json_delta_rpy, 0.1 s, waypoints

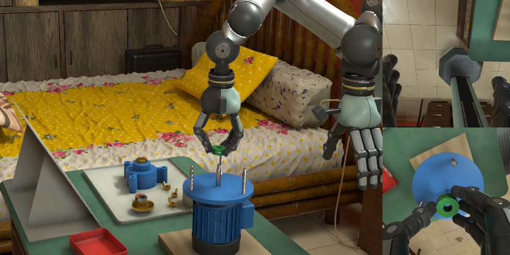R 578 -114 280, 0 -1 -100, -96 29 0, 27, tips 0 -22 145, 23 15 146, 0 24 148, -23 15 146. L 449 214 338, 0 0 -100, 0 -100 0, 126, tips 0 76 145, 23 -74 147, 0 -74 147, -23 -74 147. Base. Camera 1162 1165 781, -35 -88 -31, -93 37 2

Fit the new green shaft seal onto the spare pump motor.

{"right": {"position": {"x": 1.4, "y": 14.5, "z": -4.0}, "rotation": {"roll": 0.3, "pitch": 0.0, "yaw": -0.6}, "grip": 0.11, "thumb": {"thumb_x": 0.0, "thumb_y": 2.0, "thumb_z": -1.0}, "index": {"index_x": 0.0, "index_y": 1.3, "index_z": 0.0}, "middle": {"middle_x": 0.0, "middle_y": -7.1, "middle_z": -2.0}, "ring": {"ring_x": 0.0, "ring_y": 1.1, "ring_z": 0.0}}, "left": {"position": {"x": -0.1, "y": -0.8, "z": 0.5}, "rotation": {"roll": 0.0, "pitch": -0.1, "yaw": 0.0}}, "base": {"forward": 0.3, "left": 0.0, "turn_left": 0.0}}
